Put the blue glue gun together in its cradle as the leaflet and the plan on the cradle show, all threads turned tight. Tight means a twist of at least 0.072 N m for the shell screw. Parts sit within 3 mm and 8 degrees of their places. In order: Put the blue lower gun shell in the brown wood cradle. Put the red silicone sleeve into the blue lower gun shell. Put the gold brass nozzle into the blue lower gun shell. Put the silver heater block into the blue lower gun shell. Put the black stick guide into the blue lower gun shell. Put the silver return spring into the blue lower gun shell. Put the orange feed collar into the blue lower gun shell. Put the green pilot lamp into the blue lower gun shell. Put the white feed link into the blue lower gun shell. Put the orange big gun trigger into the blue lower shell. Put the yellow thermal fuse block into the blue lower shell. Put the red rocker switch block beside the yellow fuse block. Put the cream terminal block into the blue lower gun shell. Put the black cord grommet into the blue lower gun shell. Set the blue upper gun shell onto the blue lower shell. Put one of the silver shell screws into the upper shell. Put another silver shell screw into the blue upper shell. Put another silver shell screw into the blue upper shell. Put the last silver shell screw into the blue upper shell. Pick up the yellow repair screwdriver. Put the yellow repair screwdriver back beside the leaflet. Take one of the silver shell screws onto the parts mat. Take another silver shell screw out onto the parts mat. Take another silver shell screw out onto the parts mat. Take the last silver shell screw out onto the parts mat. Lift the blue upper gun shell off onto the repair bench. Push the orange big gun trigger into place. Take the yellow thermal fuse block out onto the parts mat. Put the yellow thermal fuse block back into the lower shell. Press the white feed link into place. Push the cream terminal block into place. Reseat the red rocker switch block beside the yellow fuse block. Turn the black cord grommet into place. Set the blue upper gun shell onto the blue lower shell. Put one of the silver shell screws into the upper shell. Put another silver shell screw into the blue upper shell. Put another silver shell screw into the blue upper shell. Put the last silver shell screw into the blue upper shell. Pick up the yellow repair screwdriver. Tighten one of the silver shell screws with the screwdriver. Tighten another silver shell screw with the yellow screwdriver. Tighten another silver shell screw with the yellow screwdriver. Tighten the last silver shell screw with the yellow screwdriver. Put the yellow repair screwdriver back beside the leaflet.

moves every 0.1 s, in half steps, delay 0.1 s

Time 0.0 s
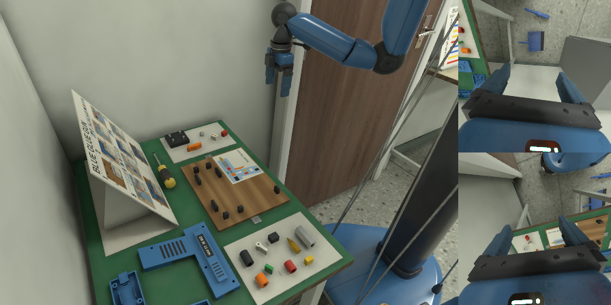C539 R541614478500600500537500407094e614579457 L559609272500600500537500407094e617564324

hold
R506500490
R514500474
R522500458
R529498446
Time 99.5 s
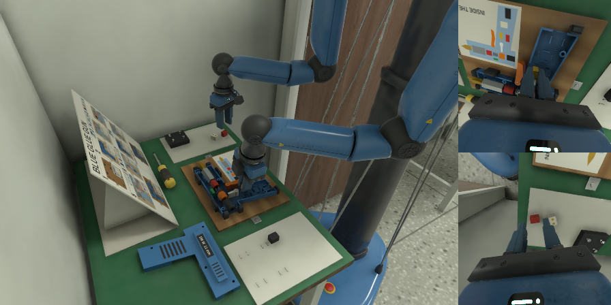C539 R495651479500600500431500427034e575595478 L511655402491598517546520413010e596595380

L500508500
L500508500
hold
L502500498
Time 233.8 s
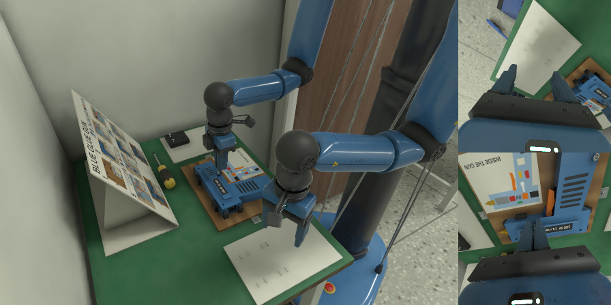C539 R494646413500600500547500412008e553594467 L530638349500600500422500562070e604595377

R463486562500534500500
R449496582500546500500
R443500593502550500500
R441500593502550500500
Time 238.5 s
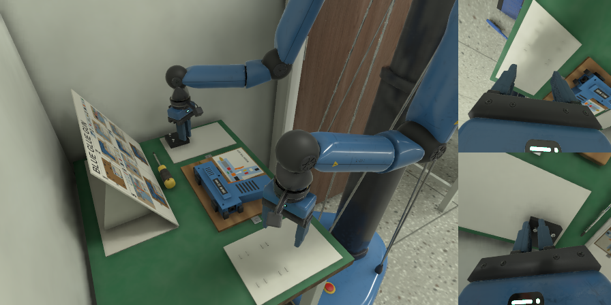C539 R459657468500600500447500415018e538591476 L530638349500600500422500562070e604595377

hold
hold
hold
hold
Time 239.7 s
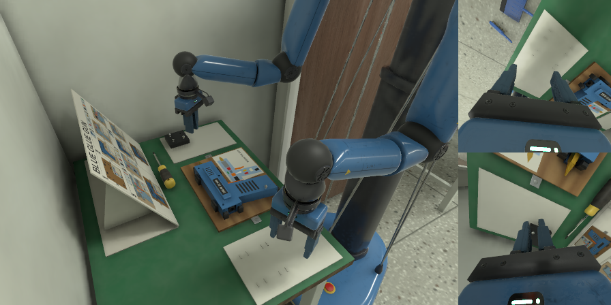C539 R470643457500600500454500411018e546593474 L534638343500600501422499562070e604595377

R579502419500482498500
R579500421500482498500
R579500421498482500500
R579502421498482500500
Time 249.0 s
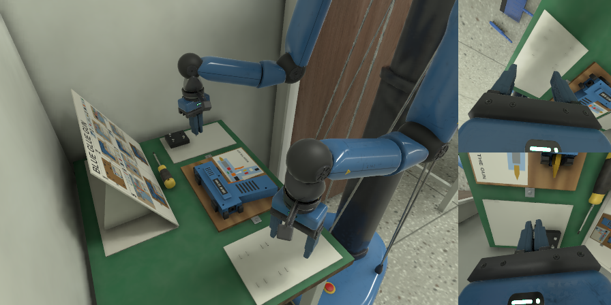C539 R470643459501600499424500435008e548593475 L534638343500600500422500562070e604595377

R435510567502526500500
R447520555502522500500
R466532534502514502500
R486536514500506502500
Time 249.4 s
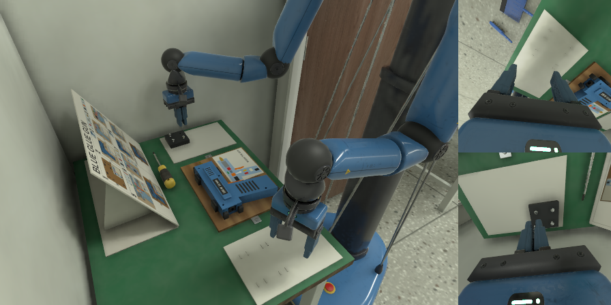C539 R456645473501600500413501451008e536590477 L534638343500600500422500562070e604595377

R498522502
hold
hold
hold
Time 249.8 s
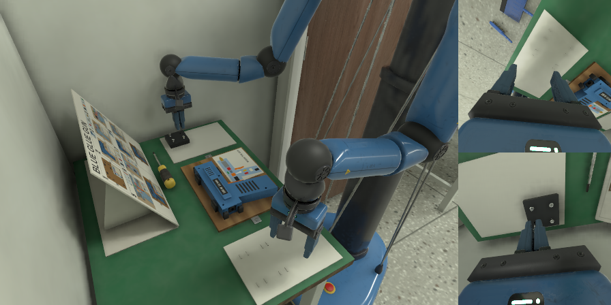C539 R454650475500600500411500453008e534590477 L534638343500600500422500562070e604595377

hold
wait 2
R500502500500500498500
hold
R500502498
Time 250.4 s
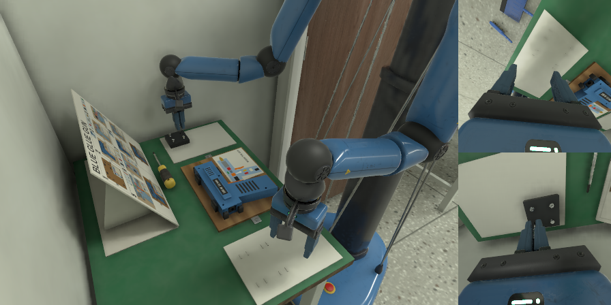C539 R454651475501600500412501453008e534589477 L534638343500600500422500562070e604595377

R500500498498500500500
hold
hold
R500502502
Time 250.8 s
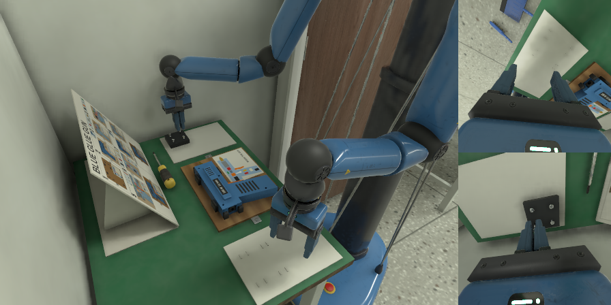C539 R454651475501600499412500453008e534589478 L534638343500600500422500562070e604595377

R500506502
R500510500
R500510500
R500510500
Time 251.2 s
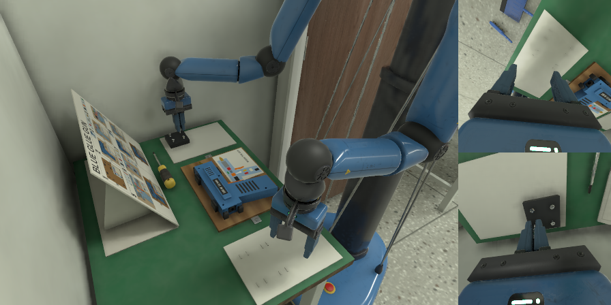C539 R454653475501600499412500453008e534589478 L534638343500600500422500562070e604595377

R500510500
R500510500
R500510500
R500510500
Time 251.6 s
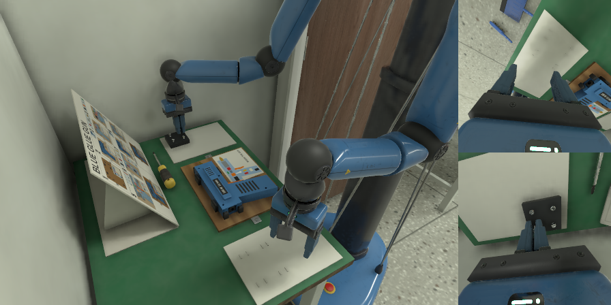C539 R454655475501600499412500453008e533589478 L534638343500600500422500562070e604595377

R500510500
hold
R502502500
hold
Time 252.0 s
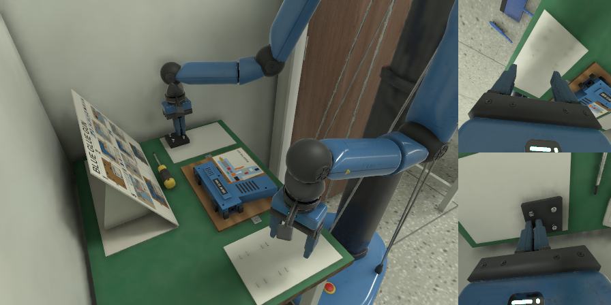C539 R454657475501600499412500453008e533589478 L534638343500600500422500562070e604595377

hold
hold
R500500500500500500510
hold
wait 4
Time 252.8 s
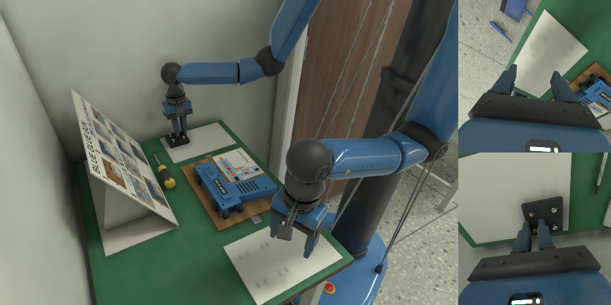C539 R454657475501600499412500453018e533589478 L534638343500600500422500562070e604595377

hold
hold
hold
hold
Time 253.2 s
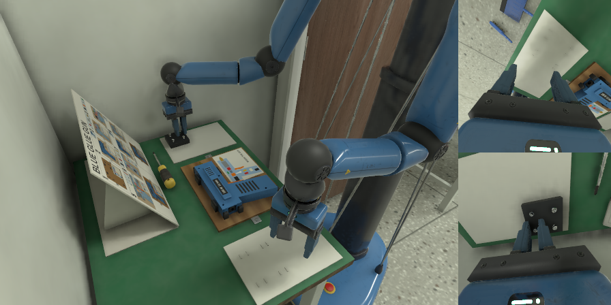C539 R454657475501600499412500453018e533589478 L534638343500600500422500562070e604595377

hold
hold
hold
R500472500 L494500508498480500471
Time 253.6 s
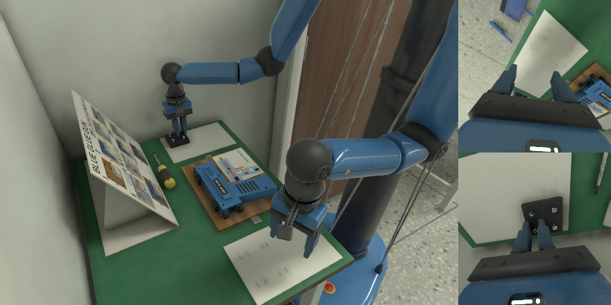C539 R454657475501600499412500453018e533589478 L534638343500600500422500562070e604595377

R496448496 L486502518498458500500
R482444472 L480502528500440500500
R468454448 L476502534502426500500
R467478446502500500500 L474504536502420500500
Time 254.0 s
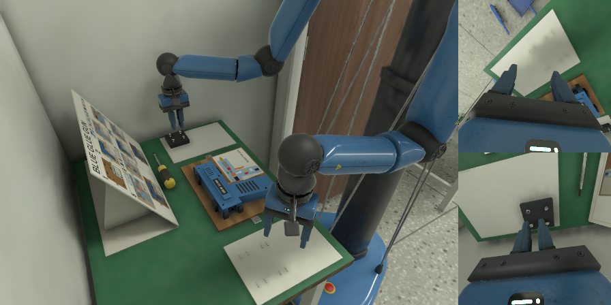C539 R452647471500600499412500453018e532589477 L531639348500600499405500530062e604595377

R476500460 L474506536500420500500
R486504480500500502500 L474504536500420500500
L474502538500418500500
L474502538500418500500
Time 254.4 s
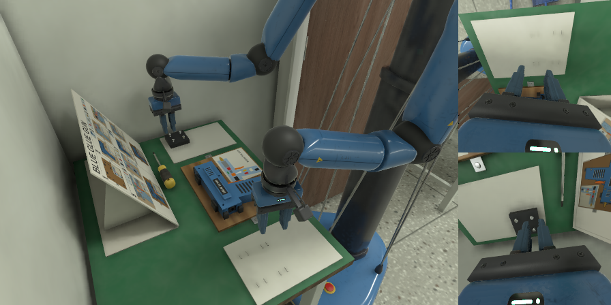C539 R447646463500600500412500453018e526586473 L524640355500600500405500469041e601595377

L474502536500420502500
L474504536500420502500
R500500498 L474504536502418500500
L474504536502418500500
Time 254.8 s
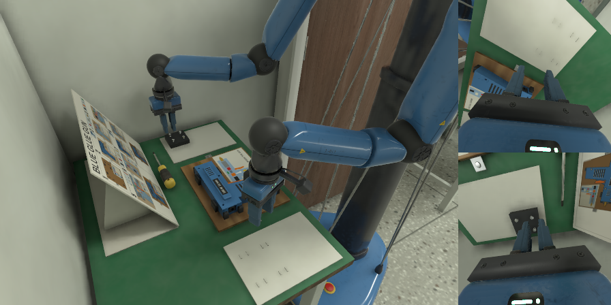C539 R447646464500600500412500453018e527586474 L519641364500600499441499419041e597595377

L474502536500420500500
L474502538500420500500
L474504538500418502500
L474504536500418502500
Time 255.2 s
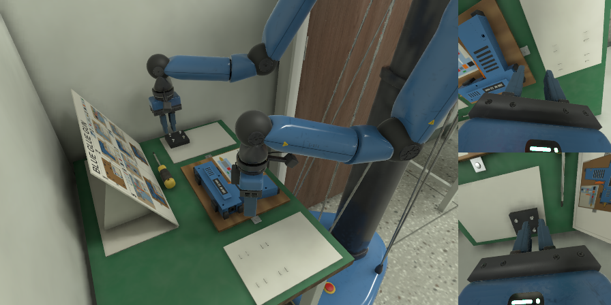C539 R447646463500600500412500453018e527586473 L513642372501600499499499400041e592594377

L474502536502420500500
L474502536502420500500
L474504536500418500500
L474504536500418502500
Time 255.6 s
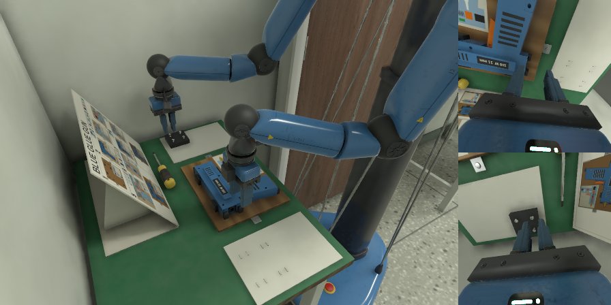C539 R447646463500600500412500453018e527586473 L507643380501600500558499418041e587593379

L474502536500420502500
L474502536500420500500
L474504536500418500500
L474504536500420502500
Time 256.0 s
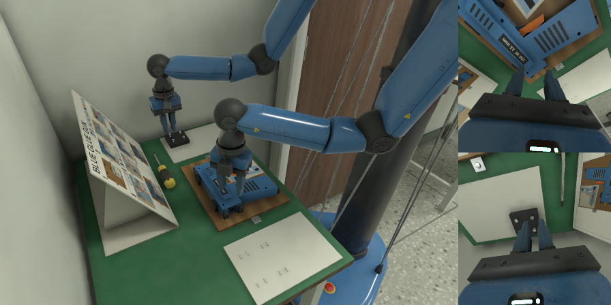C539 R447646464500600500412500453018e527586473 L501643388501600499595499468041e581592381

L474502536502420502500
L474502536502420500500
L476504534500426500500
L484512524500446500500
